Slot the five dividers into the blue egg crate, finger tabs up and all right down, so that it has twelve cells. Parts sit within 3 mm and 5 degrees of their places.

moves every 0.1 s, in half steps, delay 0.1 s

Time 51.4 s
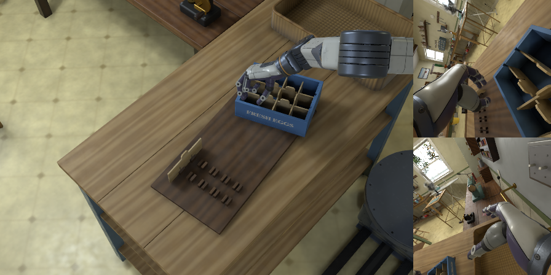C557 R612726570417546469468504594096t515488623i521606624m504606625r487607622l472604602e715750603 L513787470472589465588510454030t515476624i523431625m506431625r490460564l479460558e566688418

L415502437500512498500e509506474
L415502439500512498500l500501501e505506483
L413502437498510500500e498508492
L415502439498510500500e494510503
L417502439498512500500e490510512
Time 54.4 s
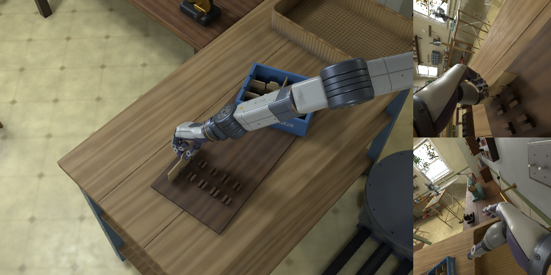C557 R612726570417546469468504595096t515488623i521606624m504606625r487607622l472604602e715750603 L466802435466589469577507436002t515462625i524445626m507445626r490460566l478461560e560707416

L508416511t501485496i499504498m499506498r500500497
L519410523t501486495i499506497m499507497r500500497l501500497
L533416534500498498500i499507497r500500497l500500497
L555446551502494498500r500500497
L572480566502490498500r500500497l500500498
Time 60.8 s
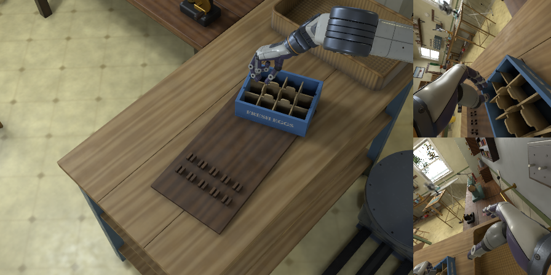C557 R612726571417546469468504594096t515488623i521606624m504606625r487607622l472604602e716750603 L524786489477591465590506456020t515471625i523435626m507435625r490458558l479461554e561688435

L452454411r500501504e535496396
L449466406l500500502e538504399
L451470405r500500502e541500415
L452468407r500500502l500500502e544490432
L455468413r500500502e544478453
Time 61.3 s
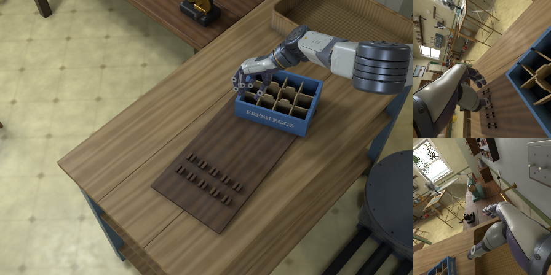C557 R612726570417546469467504594096t515488623i521606624m504606625r487607622l472604602e716750603 L512775465477591465590506456031t515476625i523430626m507430625r490459563l479461558e571686409

L458472416r500500502e539472470
L465478435
L475484454
L487492476
L497496493r500501501
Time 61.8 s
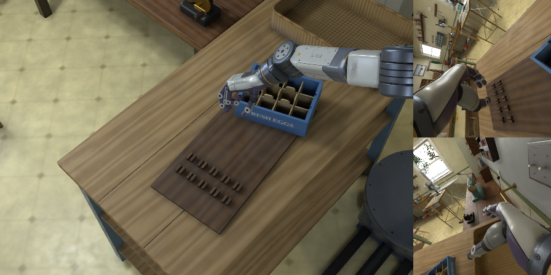C557 R612726570417546469468504594096t515488623i521606624m504606625r487607622l472604602e716750603 L503769447477591465590506456031t515476625i523430626m507430625r490459565l479461559e580680400

hold
hold
hold
hold
hold
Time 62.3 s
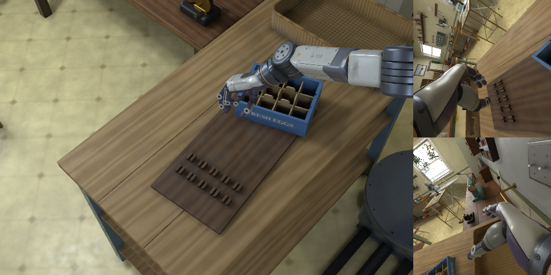C557 R612726570417546469468504595096t515488623i521606624m504606625r487607622l472604602e716750603 L503769447477591465590506456031t515476625i523430626m507430625r490460566l479461559e581680400

hold
hold
hold
hold
hold
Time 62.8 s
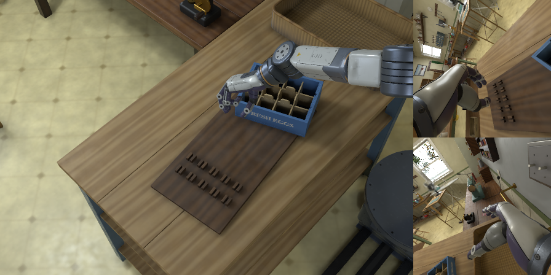C557 R612726570417546469468504595096t515488623i521606624m504606625r487607622l472604602e716750603 L503769447477591465590506456031t515476625i523430626m507430625r490460566l479461559e580680400

done
